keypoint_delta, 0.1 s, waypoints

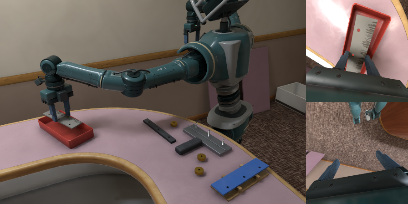R 211 413 1558, 0 100 0, -63 0 -78, 110. L -388 509 920, -3 100 -3, 62 4 78, 48. Base. Camera 590, -2 45 89, 100 5 0

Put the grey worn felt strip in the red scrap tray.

R500500500 L500520505497500497503500503 B500500500
